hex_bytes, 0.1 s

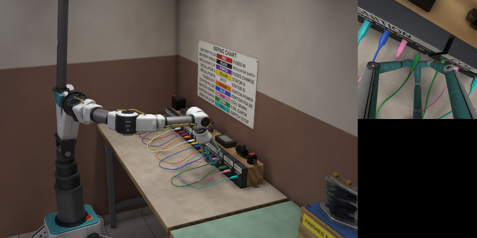R 181 941 1912, 34 93 12, 35 0 -94, 4, tips 0 -18 198, 5 1 200, -2 2 199. Base. Camera 997, 0 34 94, 100 0 0

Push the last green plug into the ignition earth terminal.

8377FA816800800800D97800800800800800800800800800800800800
